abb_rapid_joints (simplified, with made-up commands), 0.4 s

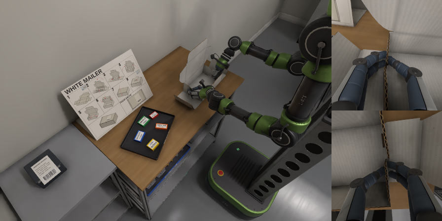R joints -7 0 92 39 -81 89, 498 -103 27, 17 0 -98, 4 -100 1, 1, tips 0 -9 144, 12 9 147, -12 10 145. L joints -9 -16 91 71 -32 29, 531 119 39, 87 3 -50, 4 -100 0, 0, tips 0 7 144, 12 -7 147, -12 -7 146. Torso joints 750. Base. Camera 93 851 929, 40 -46 -79, -75 -66 1
T_ROB_R: MoveAbsJ [-7.1,0.5,92.4,39.1,-81.5,89.2], v10, fine, tool0;
T_ROB_R: g_MoveTo 1.2;
T_ROB_R: Set_thumb [0.0,-8.8,143.9];
T_ROB_R: Set_index [11.5,9.3,146.9];
T_ROB_R: Set_middle [-11.5,9.6,145.0];
T_ROB_L: MoveAbsJ [-8.7,-15.7,91.3,71.0,-32.4,28.7], v10, fine, tool0;
T_ROB_L: g_MoveTo 0.0;
T_ROB_L: Set_thumb [0.0,6.9,144.3];
T_ROB_L: Set_index [11.5,-6.7,146.5];
T_ROB_L: Set_middle [-11.5,-7.1,146.3];
Set_torso [750.4];
Set_base [0.0,0.0,0.0];

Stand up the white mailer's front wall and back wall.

T_ROB_R: MoveAbsJ [-7.1,0.5,92.2,39.4,-81.4,88.9], v10, fine, tool0;
T_ROB_R: g_MoveTo 21.6;
T_ROB_R: Set_thumb [0.0,-19.0,144.9];
T_ROB_R: Set_index [11.5,20.1,146.8];
T_ROB_R: Set_middle [-11.5,19.1,146.1];
T_ROB_L: MoveAbsJ [-9.2,-15.6,90.0,73.3,-31.0,25.6], v30, fine, tool0;
T_ROB_L: Set_thumb [0.0,-16.8,130.3];
T_ROB_L: Set_index [11.5,13.9,136.2];
T_ROB_L: Set_middle [-11.5,11.4,136.8];
